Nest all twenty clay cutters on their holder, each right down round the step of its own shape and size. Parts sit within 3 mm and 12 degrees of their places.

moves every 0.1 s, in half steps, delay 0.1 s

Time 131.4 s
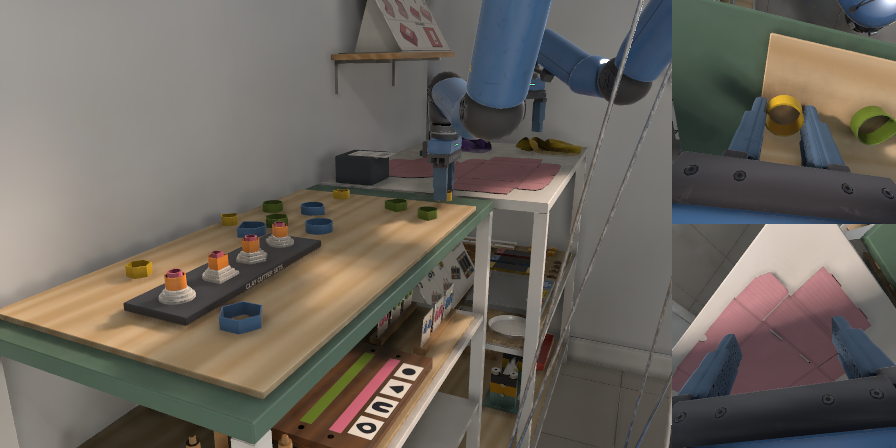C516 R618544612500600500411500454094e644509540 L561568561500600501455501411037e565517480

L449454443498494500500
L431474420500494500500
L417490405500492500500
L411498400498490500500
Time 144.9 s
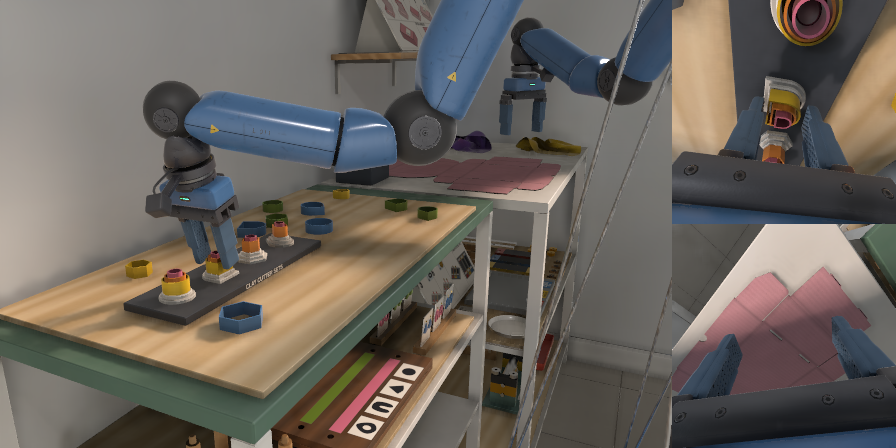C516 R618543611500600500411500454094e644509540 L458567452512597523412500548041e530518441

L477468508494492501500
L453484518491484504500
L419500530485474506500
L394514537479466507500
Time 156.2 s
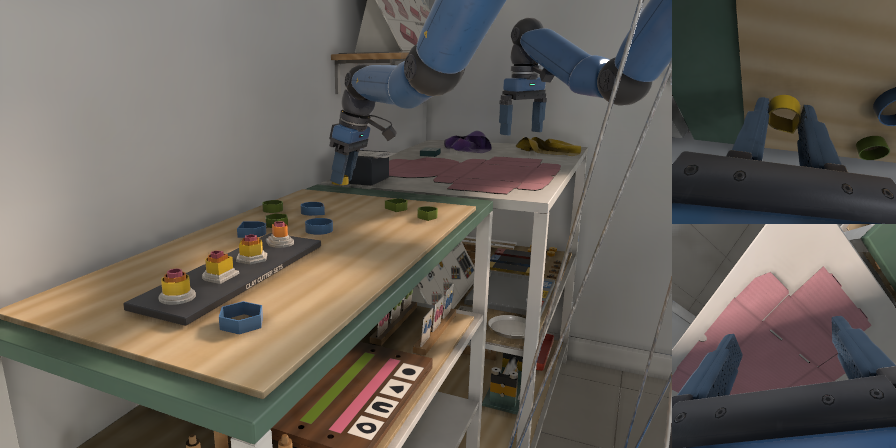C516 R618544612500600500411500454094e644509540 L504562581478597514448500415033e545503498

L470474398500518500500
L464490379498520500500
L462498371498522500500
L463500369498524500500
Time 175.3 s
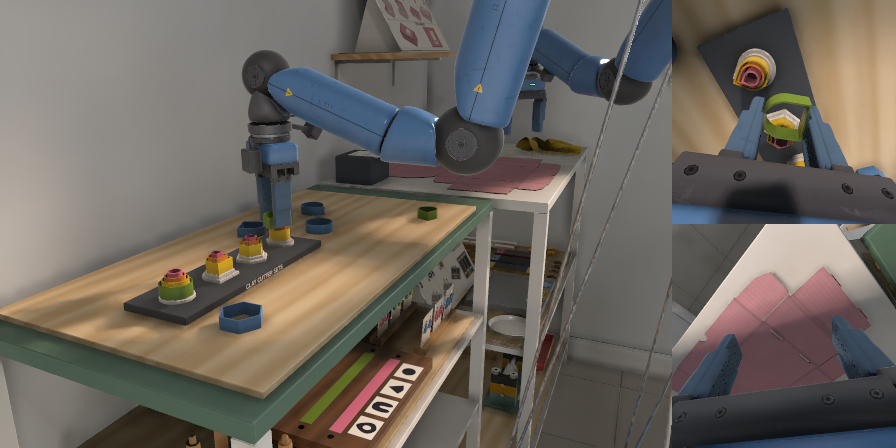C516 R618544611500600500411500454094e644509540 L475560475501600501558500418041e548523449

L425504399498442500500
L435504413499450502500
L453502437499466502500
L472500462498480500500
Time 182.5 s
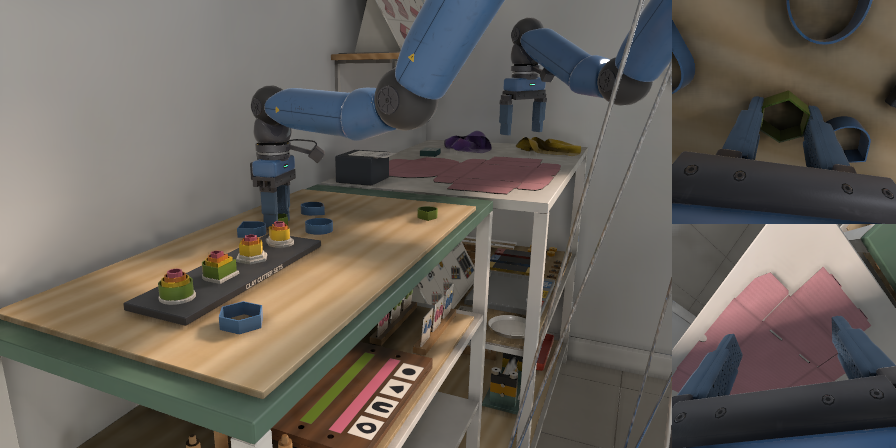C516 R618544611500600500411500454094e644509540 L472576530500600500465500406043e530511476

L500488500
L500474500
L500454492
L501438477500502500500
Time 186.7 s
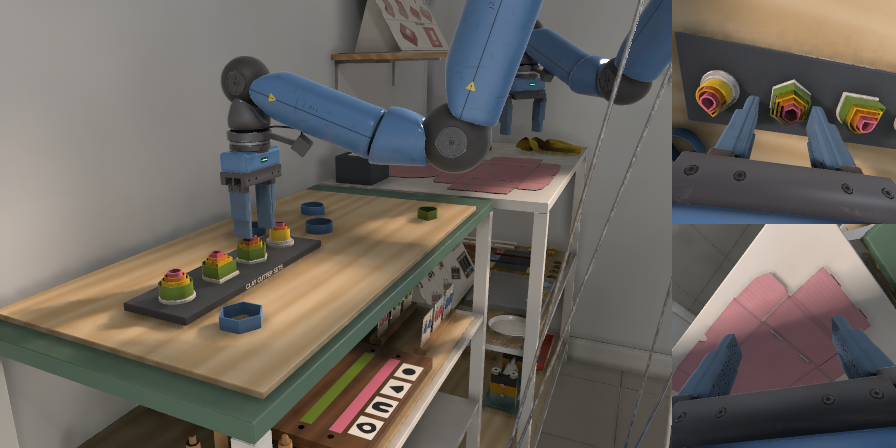C516 R618544611500600500411500454094e644509540 L472561473500600500451500413051e546523449

L580496567500516498500
L594500578500520498500
L599500584500520500500
L602500586502520500500
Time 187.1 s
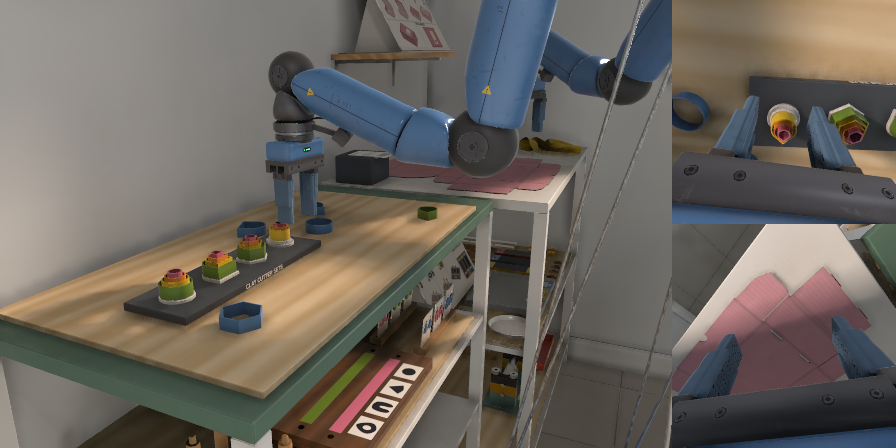C516 R618544611500600500411500454094e644509540 L489561488500600499441499419051e553524449

L601500584502520500500
L599502584502520500500
L600504586501522498500
L602508588500522498500
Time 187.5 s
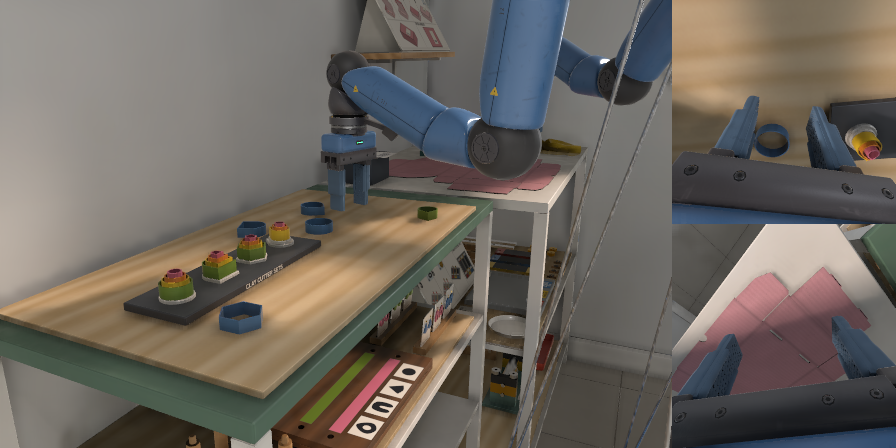C516 R618544611500600500411500454094e644509540 L511561506499600500429499430051e561525448

L602514588500520500500
L602522588502520500500
L599526584501520498500
L592526578501520498500
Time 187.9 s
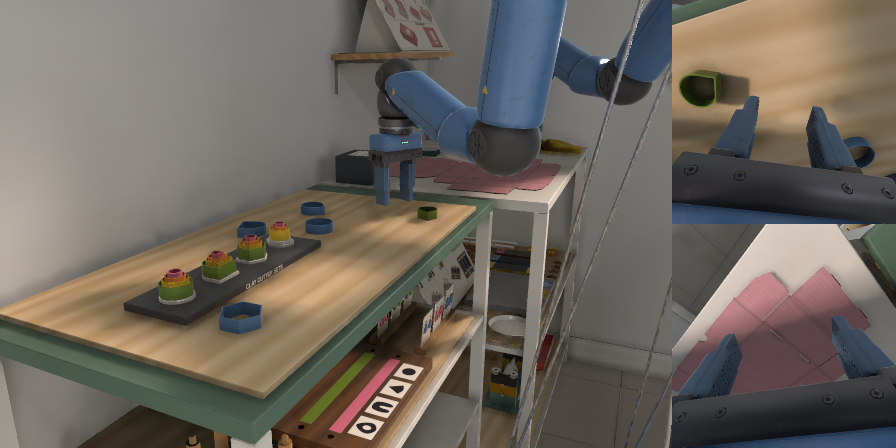C516 R618544611500600500411500454094e644509540 L536565528499600499418499443051e562524454

L579522569501516498500
L556516550501512498500
L534510531502508500500
L516504513
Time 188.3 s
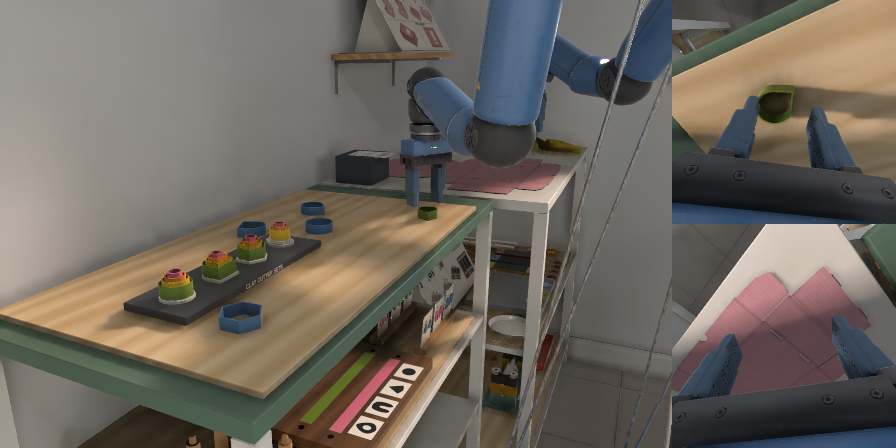C516 R618544612500600500411500454094e644509540 L549569539500600499413499451051e563523461

L503500505
hold
hold
hold
hold
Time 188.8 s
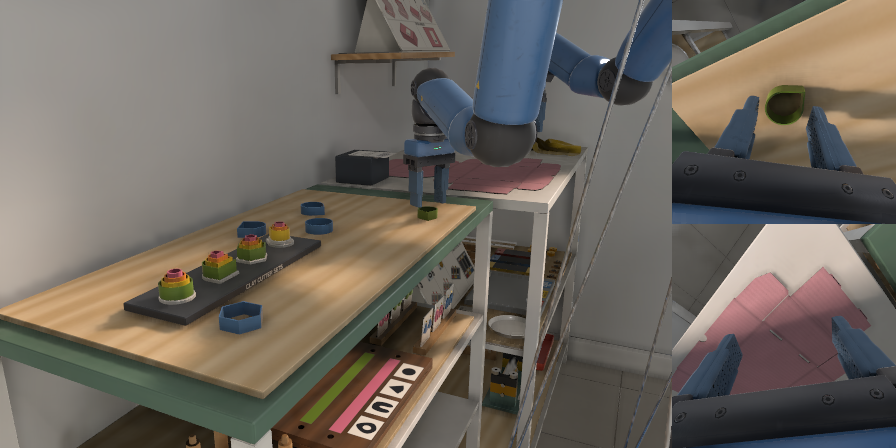C516 R618544611500600500411500454094e644509540 L549569539500600500412500452051e563523461

L500504500
L500510500
L500520498
L500524498
L500520500
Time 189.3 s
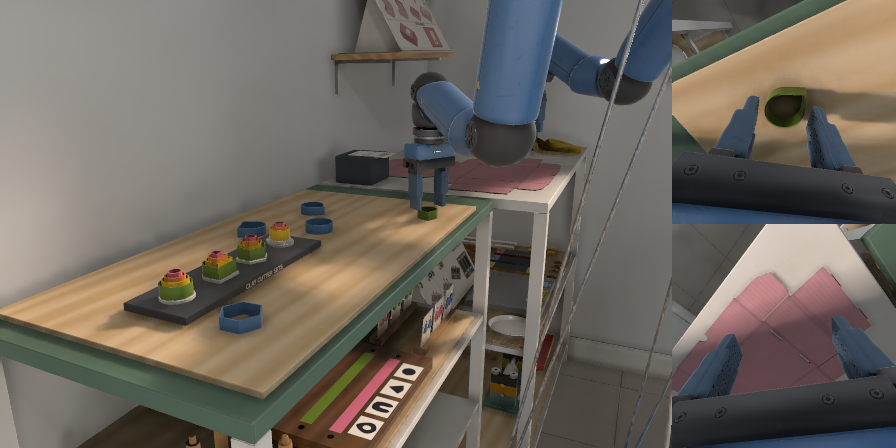C516 R618544611500600500411500454094e644509540 L549572539500600500412500452051e563523461

L500514500500500500487
L500508500
L500504500
hold
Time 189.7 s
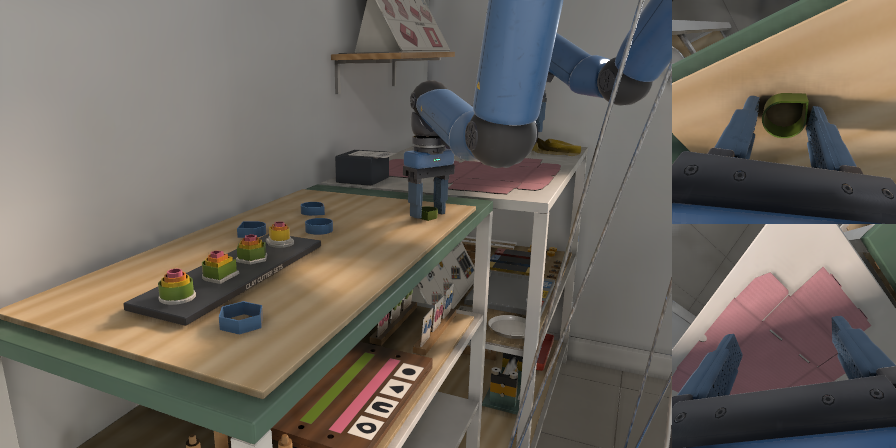C516 R618544611500600500411500454094e644509540 L549575539500600500412500452047e563523461

hold
hold
L500500500500500500495
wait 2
L500488500
L500474500
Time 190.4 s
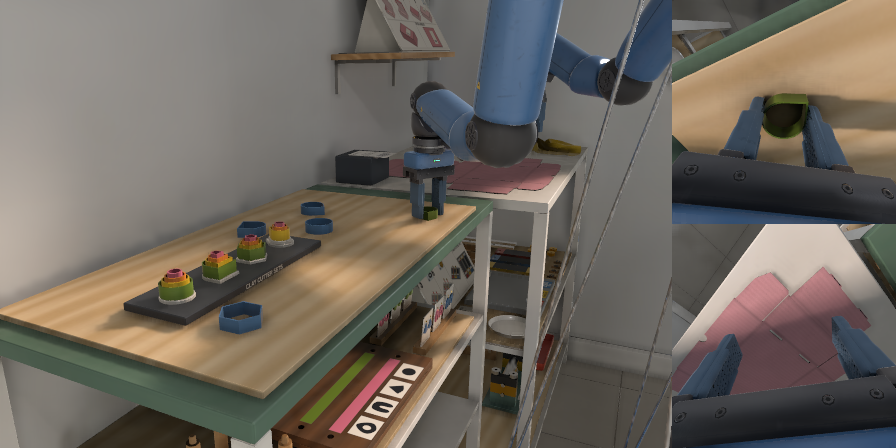C516 R618544611500600500411500454094e644509540 L549575539500600500412500452041e563523461

L498454499500502500500
L492440494500506500500
L475442482500520500500
L454454466500536500500
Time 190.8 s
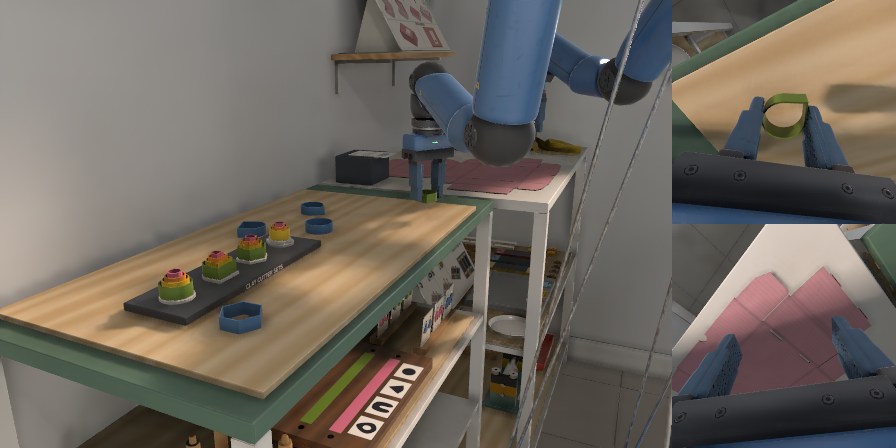C516 R618544612500600500411500454094e644509540 L547563538500600500409500458041e563523461

L432474451500552500500
L413490439498566500500
L405498433498574500500
L403500432500576500500
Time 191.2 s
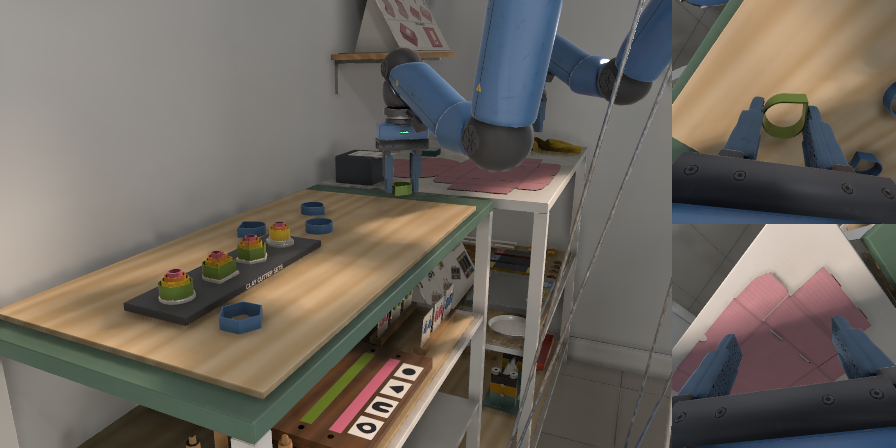C516 R618544611500600500411500454094e644509540 L529559525501600500400501504041e560524455

L400502430500578502500
L400500430499578502500
L400500430499578502500
L400502430499578502500
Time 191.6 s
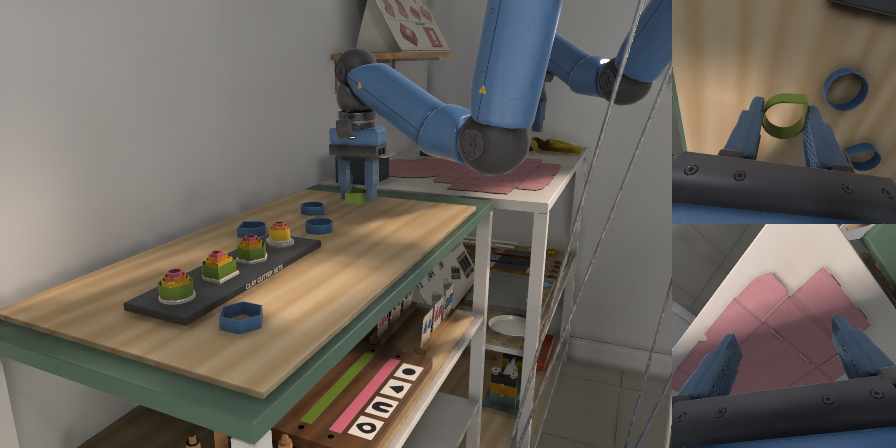C516 R618544611500600500411500454094e644509540 L507560510501600500419500559041e557524452

L400504430500578502500
L401504432500576502500
L408504438499570502500
L420502446499560502500
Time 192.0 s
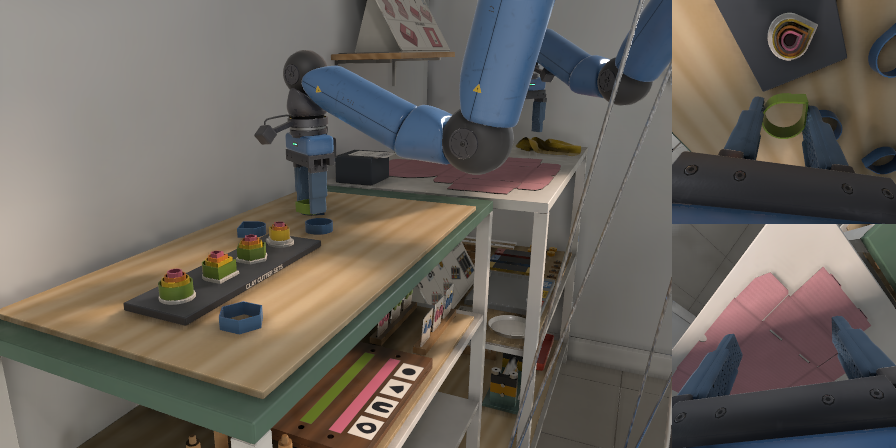C516 R618544611500600500411500454094e644509540 L487560495501600501464500593041e550523452

L445502460499544502500
L468502477500526500500
L485500491500512500500
L495498497
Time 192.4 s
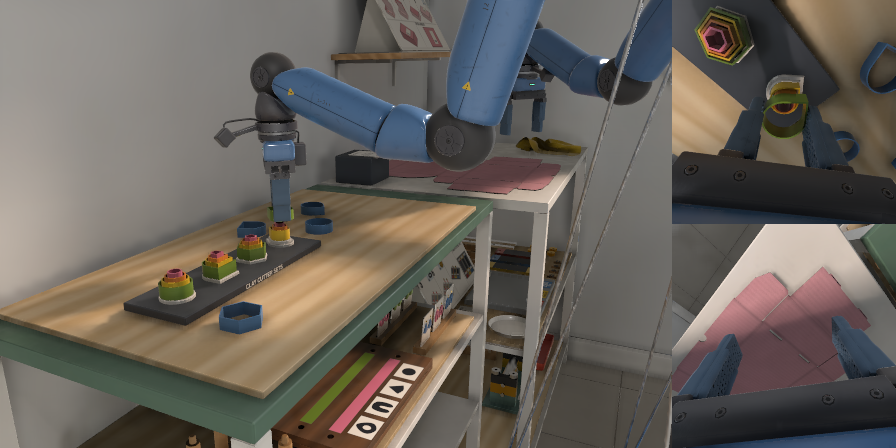C516 R618544611500600500411500454094e644509540 L478561489501600500486500599041e546522453

L500500500
hold
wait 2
L500504500
L500508500
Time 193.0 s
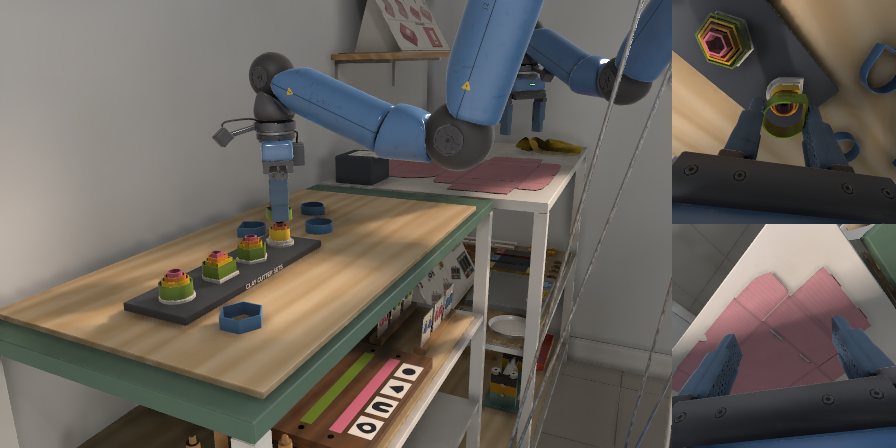C516 R618544611500600500411500454094e644509540 L478561489500600500486500599041e546522453

L500520500
L500530500
L500530500
L500526498
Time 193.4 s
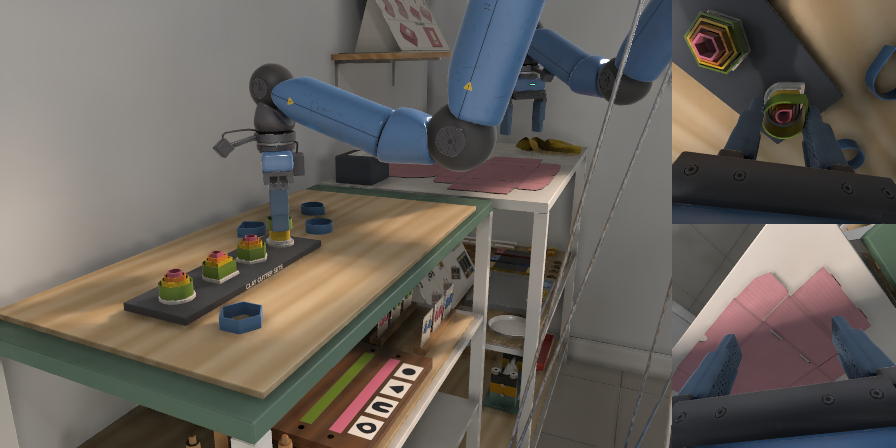C516 R618544611500600500411500454094e644509540 L478567489500600500486500599041e547523452

L500520500
L500514500
L500508500
L502506500500500500510
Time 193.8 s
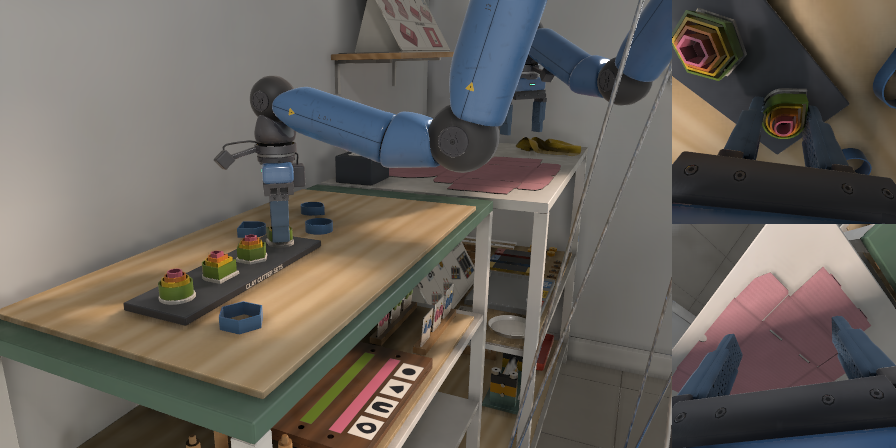C516 R618544611500600500411500454094e644509540 L478570489500600500486500599041e548523452

L502502500500500500508
L500500500
hold
hold
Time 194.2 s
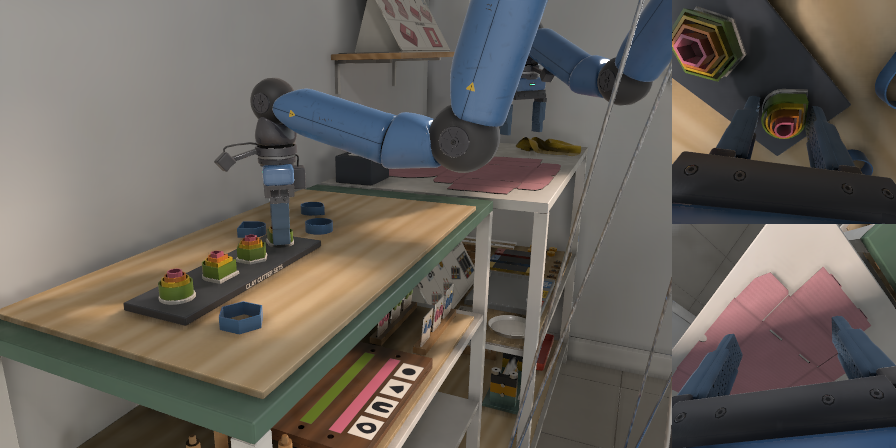C516 R618544611500600500411500454094e644509540 L478571489500600500486500599049e548523452

hold
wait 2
L500490500
L500480500
L500464500
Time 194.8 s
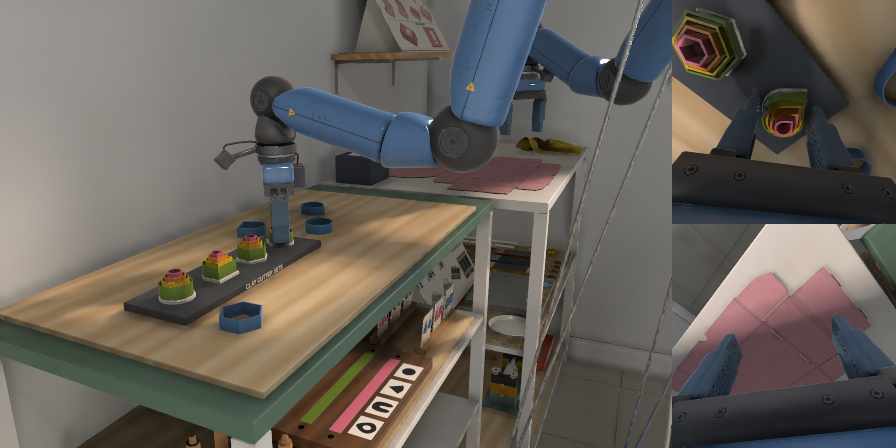C516 R618544611500600500411500454094e644509540 L478569489500600500486500599049e547523452

L503456503500496500514
L511464520500486500500
L522478540500476500500
L536496569500458500500
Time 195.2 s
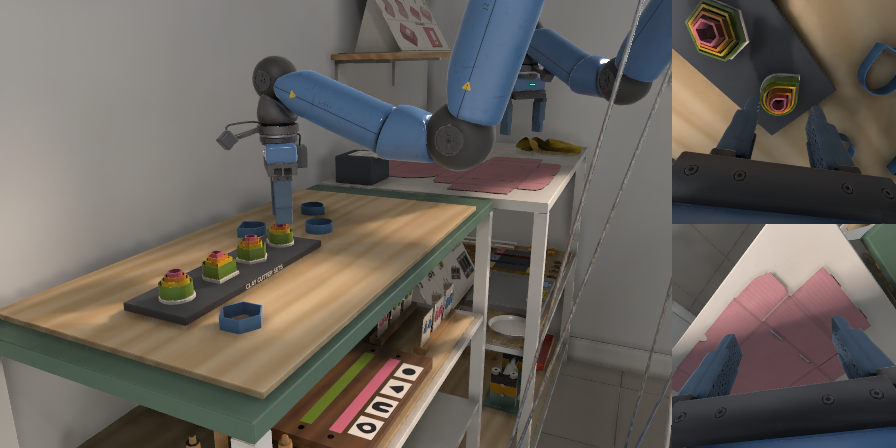C516 R618543611500600500411500454094e644509540 L479562492500600500479500598049e547523453

L547510591500444500500
L553522596500440500500
L549526589500444500500
L535526566500458500500
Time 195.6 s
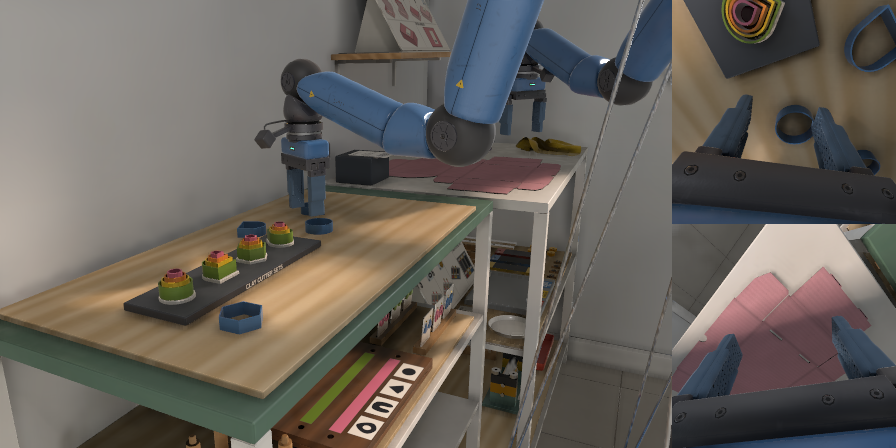C516 R618544612500600500411500454094e644509540 L491565514500600499438500578063e548522460

L520524540502476500500
L508516516502488500500
L501508504
hold
